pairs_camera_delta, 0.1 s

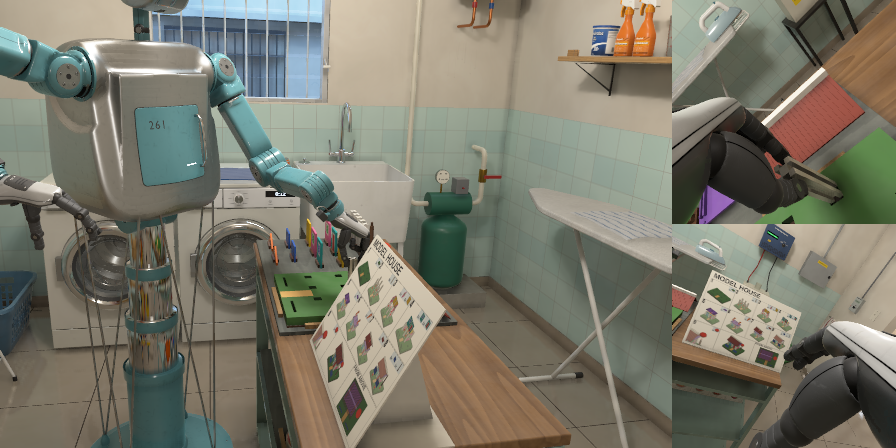R -478 24 1030, 30 84 46, 95 -21 -25, 96, tips 15 -12 123, 21 106 124, 4 106 125. L 46 100 1526, -5 96 26, -97 1 -23, 7, tips 15 -30 124, 16 -59 126, 7 -45 63. Base. Camera 1450, 4 -96 -27

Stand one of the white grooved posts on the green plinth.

R: position x=+0 y=+0 z=+0 thumb thumb_x=+0 thumb_y=+0 thumb_z=+0 | L: position x=-1 y=+3 z=+1 rotation rx=+0.0 ry=+0.0 rz=+0.0 grip=-7 thumb thumb_x=+1 thumb_y=-10 thumb_z=-3 index index_x=+1 index_y=+9 index_z=-3 middle middle_x=+0 middle_y=+0 middle_z=+0 | base forward=+0 left=+0 turn_left=+0.0
